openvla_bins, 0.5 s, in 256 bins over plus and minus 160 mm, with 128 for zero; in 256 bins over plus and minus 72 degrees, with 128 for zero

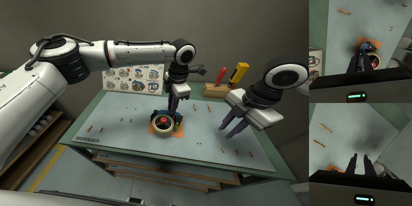R 286 114 412, 0 71 71, 30 68 -67, 27. L 82 32 488, 0 70 71, 26 69 -68, 18. Base. Head 8 45. Camera 466, 0 -70 -71

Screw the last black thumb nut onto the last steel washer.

128 128 128 128 128 128 53 128 128 128 128 200 201 17 128 128 128 128 128
